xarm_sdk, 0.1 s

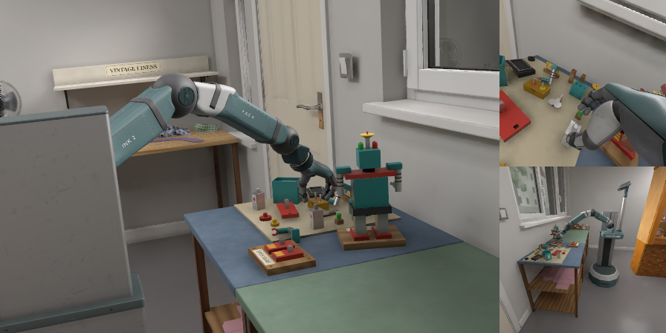R 410 -672 101, 33 1 -94, 2 -100 0, 47, tips 15 16 124, 23 78 125, 7 78 125. Base. Camera -1053 -89 557, 94 -26 -22, -28 -96 -8
arm.set_servo_cartesian([410.5, -672.4, 101.2, -179.9, -19.5, 1.3])
arm.set_gripper_position(419)
arm.move_thumb(15.2, 15.9, 124.0)
arm.move_index(23.4, 78.0, 125.0)
arm.move_middle(6.6, 78.5, 125.0)
base.move(0.0, 0.0, 0.0)

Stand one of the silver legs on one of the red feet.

arm.set_servo_cartesian([410.5, -672.5, 99.0, -179.8, -19.5, 1.3])
arm.set_gripper_position(421)
arm.move_thumb(15.3, 15.7, 124.0)
arm.move_index(23.7, 78.5, 124.6)
arm.move_middle(6.6, 78.7, 125.0)
base.move(-0.1, 0.0, 0.0)
